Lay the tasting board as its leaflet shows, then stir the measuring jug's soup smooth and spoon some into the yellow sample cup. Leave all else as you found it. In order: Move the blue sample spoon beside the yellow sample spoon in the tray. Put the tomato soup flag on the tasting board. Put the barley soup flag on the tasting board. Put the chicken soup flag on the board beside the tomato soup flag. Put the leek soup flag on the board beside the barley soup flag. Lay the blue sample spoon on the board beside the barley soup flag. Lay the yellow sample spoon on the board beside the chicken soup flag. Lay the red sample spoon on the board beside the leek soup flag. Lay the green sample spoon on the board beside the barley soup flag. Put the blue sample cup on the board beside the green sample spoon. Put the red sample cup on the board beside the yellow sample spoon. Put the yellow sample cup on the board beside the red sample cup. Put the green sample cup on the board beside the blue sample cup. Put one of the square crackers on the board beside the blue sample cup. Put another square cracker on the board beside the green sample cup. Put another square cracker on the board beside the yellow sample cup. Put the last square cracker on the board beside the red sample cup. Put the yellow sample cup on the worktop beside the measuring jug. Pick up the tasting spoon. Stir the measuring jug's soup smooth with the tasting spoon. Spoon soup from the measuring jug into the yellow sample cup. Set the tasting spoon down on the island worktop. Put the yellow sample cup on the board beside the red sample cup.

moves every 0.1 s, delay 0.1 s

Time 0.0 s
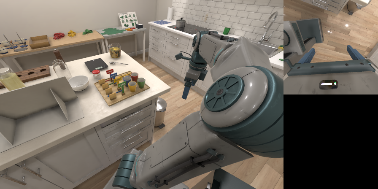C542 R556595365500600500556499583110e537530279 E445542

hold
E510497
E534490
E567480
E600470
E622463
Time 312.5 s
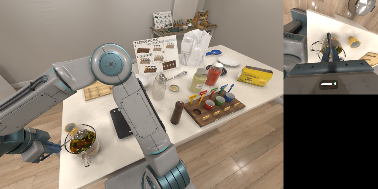C544 R416622299520595524428498569009e480541323 E476544

R507512508487500513500
R506506506483500517500e545501527
R507504507481500519500e552508534
R507503509481500518500
R505501506487500512500
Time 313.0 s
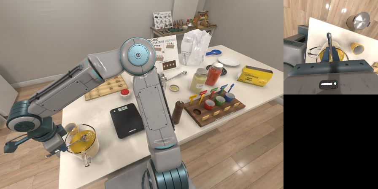C544 R419627303496600499428498569009e499542335 E476544

R502500501497500503500
R497499496510500489500e473491482
R495498494521500479500e445488468
R494497494526500475500e434493462
R496498496527500474500e432502462
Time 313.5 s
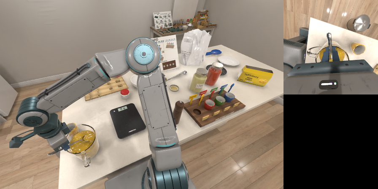C544 R419627303501600502428499569009e496542334 E476544

R497499497526500475500e434512464
R497497498520500482500
R499494499511500491500
R499492498
R496493496500500500500
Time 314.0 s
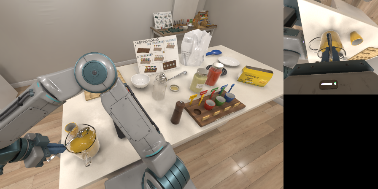C544 R418626302534586538428498569009e471545319 E476544

R487496501499499501500
R479499510499497500500
R467500521500495500500
R456501528501492500500
R458504527501490500500e478523505
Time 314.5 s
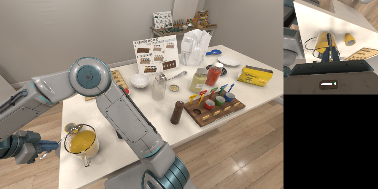C544 R408624305533586539425499566009e465549319 E476544

R467508522500490500500
R485521510500490501500
R501535499501490501500
R502536499501492501500
R493528505499495501500
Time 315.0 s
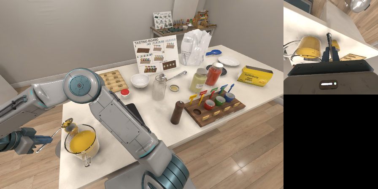C544 R395634313525586545414498551009e458558321 E476544

R489511504493498504500e501509512
R492492498486500508500
R496482496481500511500
R497481497480500511500
R498481500480500511500
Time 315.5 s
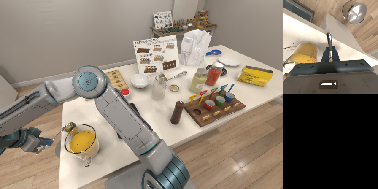C544 R391637313514595529412498548009e462559329 E476544

R500481502480500511500e533501529
R503482505480500511500
R504484507480500511500
R505484508480500511500
R506484509480500511500
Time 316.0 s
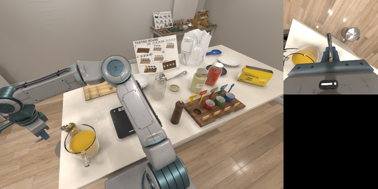C544 R392627315493600493412498548009e480560344 E476544

R506486512481500511500
R507487513481500511500e532529530
R509488515480500511500
R509490516480500510500
R506494511487500507500
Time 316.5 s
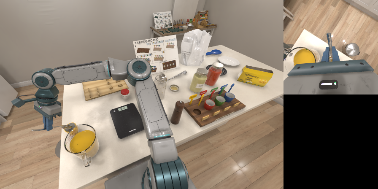C544 R395619321474587458413498549009e498572360 E476544

R502498504
hold
hold
hold
hold
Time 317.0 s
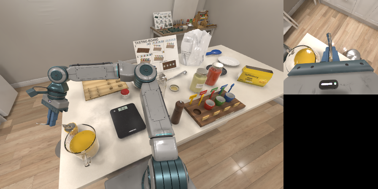C544 R397617324469580448413498549009e503578364 E476544

hold
R500500499
hold
hold
R500500500499500500500
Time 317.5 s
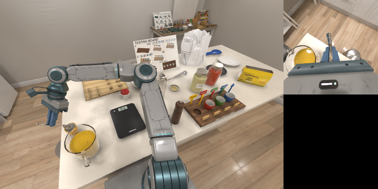C544 R397617324469580448413498549009e502578364 E476544

hold
hold
hold
hold
hold
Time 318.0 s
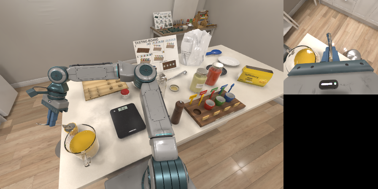C544 R397617324469579447413499549009e502579364 E476544

hold
hold
hold
hold
hold
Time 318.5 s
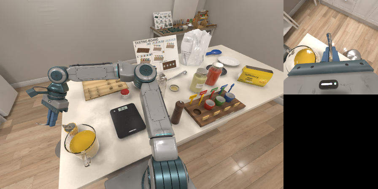C544 R397617324469579447413499549009e502579364 E476544

R497503496505500497500
R495506491511500494500
R492510486517500491500
R492514485520500488500
R492516485522500487500
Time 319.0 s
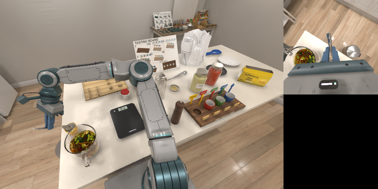C544 R395620321476588460413498549009e496571359 E476544

R493517487523500487500
R495518490524500487500e460481466
R496518493524500487500e460488466
R497518496524500487500e461493466
R499516497522500488500
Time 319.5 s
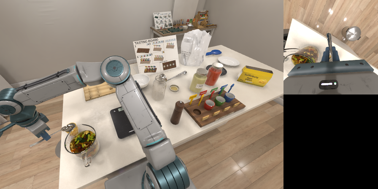C544 R391630314499600501413499549009e475559340 E476544

R501505498518501490500
R505493498514503493500
R511478494508506496500
R518469490503508498500
R528469484500510500500
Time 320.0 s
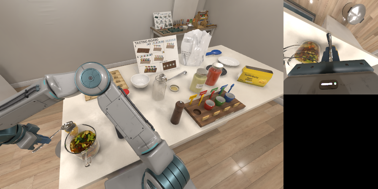C544 R393630312516594530415498552009e464555327 E476544

R536476479499511500500e526476495
R538487478499510500500e525480496
R535498480499508500500e522484496
R527504484499505500500
R519506489499504499500
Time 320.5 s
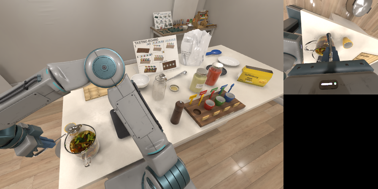C544 R411620302520594526425497567009e476543323 E476544

R509504495
R502502499
hold
hold
R504508503496500504500
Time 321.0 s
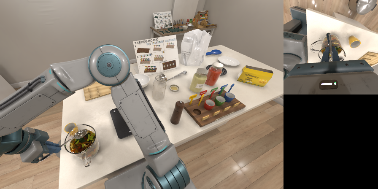C544 R416622300522594525428498569009e479542322 E476544

R507515506492500507500
R508513507487500512500
R505507505483500516500e543501528
R507504507481501519500e552507534
R508503509481500519500
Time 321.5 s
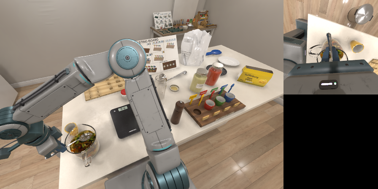C544 R419627302502600504428499569009e498542335 E476544

R506501506487500512500
R502500501497500502500
R497500496510500489500e472491483
R495497495521500479500e445489469
R494496494526500475500e433494462
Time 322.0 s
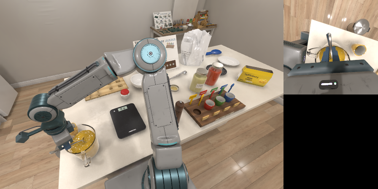C544 R420628304494600494428500570009e502543338 E476544

R495499496527500474500e432504462
R496499497527500475500e435513464
R497497497520500482500
R499494498510500491500
R500492499
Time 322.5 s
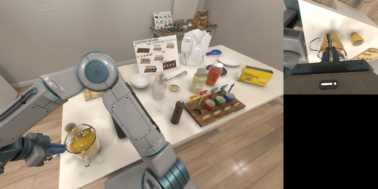C543 R418627302535586537428499570009e470546320 E476544

R496493497500500500500
R487496501499498501500
R479499510500497500500
R467500521500495500500
R456501528500492500500
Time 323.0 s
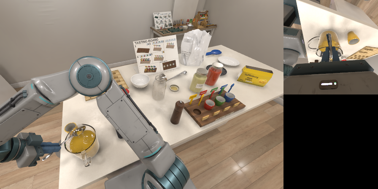C544 R411624304535585540426499567009e464550319 E476544

R458504527500491500500e479522504
R467508521500490500500e483520504
R484521510501489501500e491513505
R501536499501490501500e497509507
R502536500500493501500
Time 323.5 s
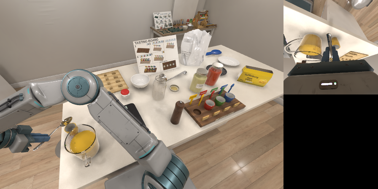C544 R394629314529585544416500555009e457558320 E476544

R493528505499496500500
R489510503493498504500
R492493497486499509500
R496482496482500511500
R498481498480500511500e529494526
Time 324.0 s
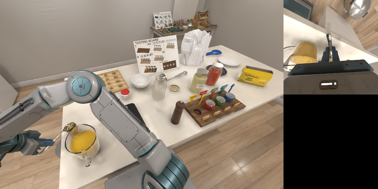C544 R392639314520591538413499549009e458561325 E476544

R498481500480500511500e532497529
R500481502480500511500
R502482504480500511500
R503484506480500511500
R505484509480500511500
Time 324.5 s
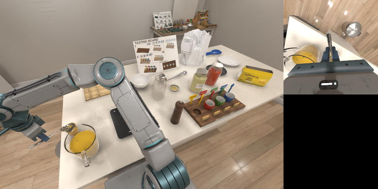C544 R391628314500600502413499549009e474559340 E476544

R506484510480500511500
R507486512480500511500e533522531
R508487513481500511500e533528531
R508488515481500511500
R509490516481500510500
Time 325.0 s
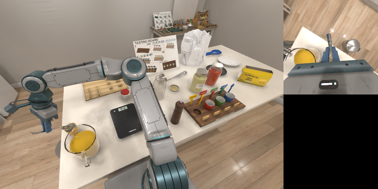C544 R394620320479592466413499549009e493568356 E476544

R506494511487500507500
R502498504495500503500
R500499499
R500500499500500500500
hold
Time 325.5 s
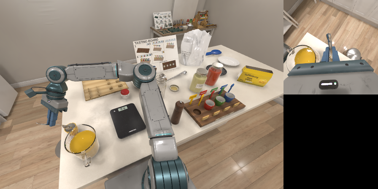C544 R397617324470581449413499549009e502578363 E476544

hold
hold
hold
hold
hold
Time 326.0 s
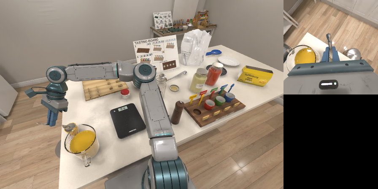C544 R397617324470581449413499549009e502578363 E476544

R498503495505500497500
R495507490510500493500
R492512485516500490500
R491515485520500488500
R492515485522500487500
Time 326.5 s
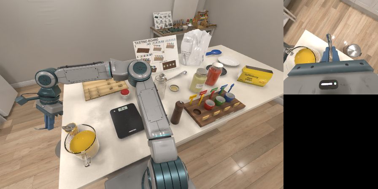C544 R395621320478589461413500549009e495571358 E476544

R493516487523500487500
R494518490524500487500e460483465
R496519493524499487500e460490466
R498519496524499488500e462495467
R499515498522500489500
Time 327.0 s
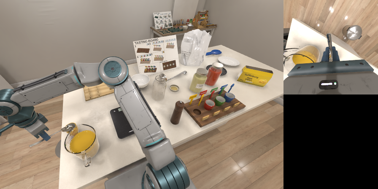C544 R391630314502600502413500549009e474559339 E476544

R501505498518502490500
R504492498514504492500
R511478495508506496500
R519469490503507498500
R529469484500509500500
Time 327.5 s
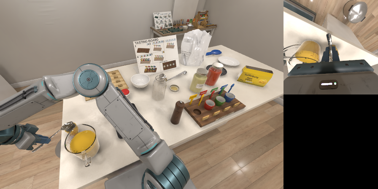C544 R393630312518593531415499553009e463556326 E476544

R536476479499511500500e526476495
R538487478499510500500e525479497
R535498480499508500500e521483497
R527505484499506500500e515489498
R518507489499504500500
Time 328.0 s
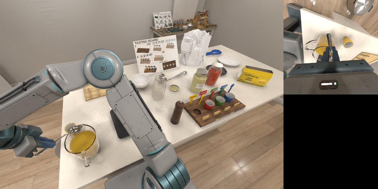C544 R412621302523594527426498568009e477543323 E476544

R509504494
R503501498
hold
hold
hold
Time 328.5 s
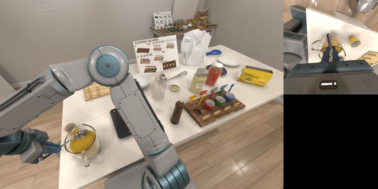C544 R416622300523594526428499569009e478542322 E476544

hold
hold
hold
hold
hold
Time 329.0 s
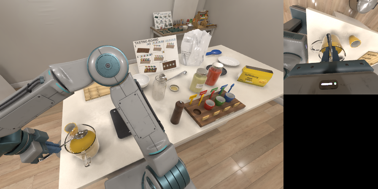C544 R416622300523594526428499569009e478542323 E476544

hold
hold
hold
hold
R504509503498500501500
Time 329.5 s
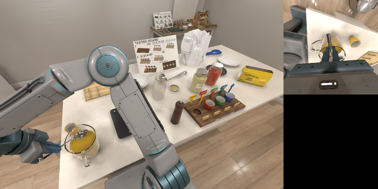C544 R416622300523594526428499569009e478542322 E476544

R507516506495501503500
R507513507489501509500
R505506506483500516500e543498527
R507503507480500520500e554503534
R509503509480500519500
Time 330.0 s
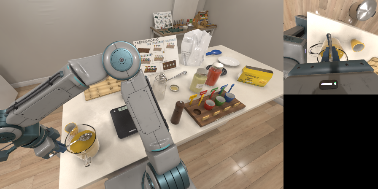C544 R418627302511599511428500570009e489542330 E476544

R506501506488500512500
R501500501498500503500
R496499496510500490500e473494484
R495497495520500479500e445494471
R495497494526500474500e433499463
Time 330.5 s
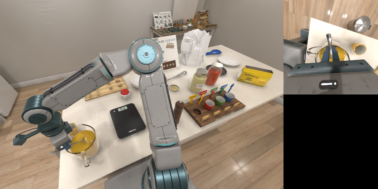C544 R420628304498600498428500570009e499543337 E476544

R495499495528499474500e431508462
R496499496527499475500e435516464
R498496498520500481500
R499493499512500489500
R499492498
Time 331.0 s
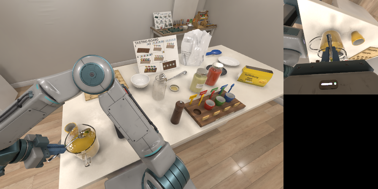C544 R418627302539583540428501569009e468548319 E476544

R495493496500500500500e498497492
R486496502499499501500e496500494
R478499511500497501500e491504494
R466501522500495500500e485509493
R456500528500492500500
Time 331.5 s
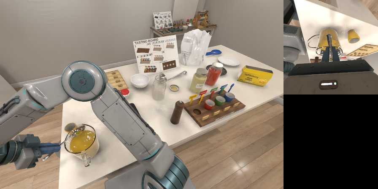C544 R412624303540581543427500568009e463549315 E476544

R458504526500490500500
R468509521501490500500
R487523510501490501500
R502536499500490501500
R501536500500492500500
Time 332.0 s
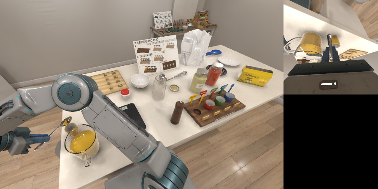C544 R395629314533580549417500555009e454557314 E476544

R491526505499496501500
R488508502493498505500e503506512
R493491497485499509500
R497482497481500511500
R498481498480500511500
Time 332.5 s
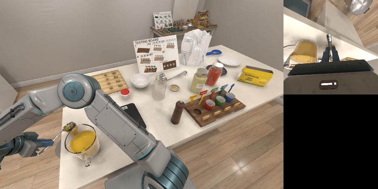C544 R392638314523587543412500548009e456559320 E476544

R498481500480500511500
R500481503480500511500
R503482505480500511500
R504483506480501511500e534501531
R505484508480501511500e534507532
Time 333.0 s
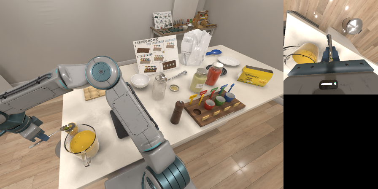C544 R391628314504600507412500548009e473554333 E476544

R506485511480500511500e534511532
R507486512480500511500
R508487514481500511500
R509489515481500511500
R509490515481500510500
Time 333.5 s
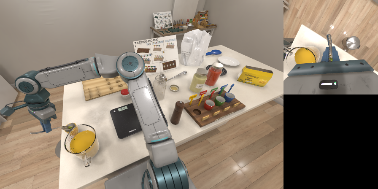C544 R395620321481593468413499549009e495563353 E476544

R506493511487500507500
hold
hold
hold
hold
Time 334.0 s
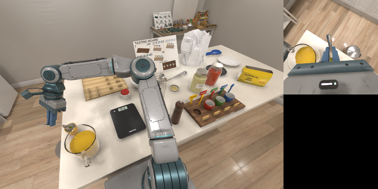C544 R397617325474585454413500549009e500568358 E476544

hold
hold
hold
hold
R500501499501500499500
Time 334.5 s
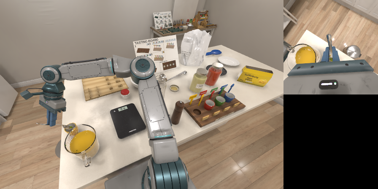C544 R397617325474585454413500549009e500568358 E476544

R498504494505500497500
R495508489510500494500
R492512485515500491500
R491514484519499488500e464479471
R492516485522499487500e460481467
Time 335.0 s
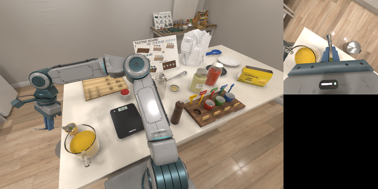C544 R395621320482592466413501549009e493562352 E476544

R493517487524500487500
R495518491524500488500
R496518494523500488500
R497518496523500488500
R499515497522500488500
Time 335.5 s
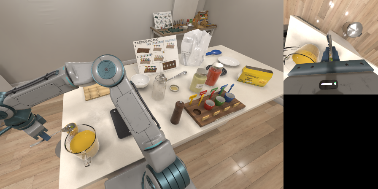C544 R391631314505600508413501548009e472555333 E476544

R502503498518502490500
R505491498512504493500
R512477494507506496500
R520469489503508498500e512483492
R529470483500509500500e521478495
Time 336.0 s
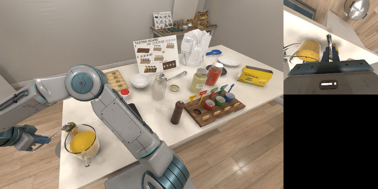C544 R394630312522591534415500553009e461553320 E476544

R536477480499510500500e526476494
R537488478499510500500e525478493
R534498479499509500500e522482494
R527505485499506500500e515488497
R518507490499504500500
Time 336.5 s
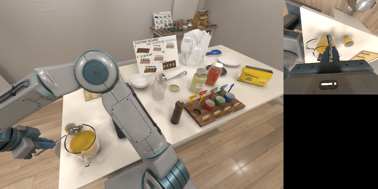C544 R411620302527592530426499567009e474541317 E476544

R509504495
hold
hold
hold
hold
